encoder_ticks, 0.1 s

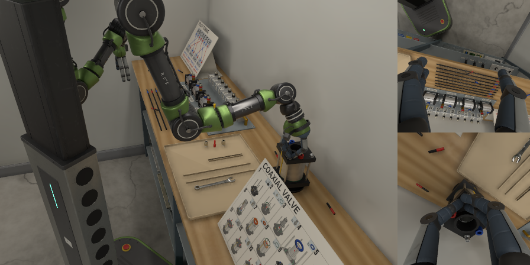R joints 36 12 94 -30 -79 -131, 455 -551 1045, 0 1 -100, -8 100 1, 0, tips 0 -9 145, 12 3 144, -12 8 147. L joints 7 -6 130 -34 -99 -135, 413 321 1136, 0 0 -100, 42 91 0, 126, tips 0 75 145, 12 -74 147, -12 -74 147. Torso joints 830. Base. Camera -518 -900 1780, 65 52 -55, 63 -78 1
2452,2182,3118,1712,1145,553,0,0,-9,145,12,3,144,-12,8,147,2124,1985,3531,1666,920,514,126,0,75,145,12,-74,147,-12,-74,147,830,0,0,2048

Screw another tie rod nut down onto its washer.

2432,2254,3016,1584,903,935,3,0,-10,145,12,13,149,-12,8,147,2123,1986,3531,1665,919,514,126,0,75,145,12,-74,147,-12,-74,147,829,0,0,2048
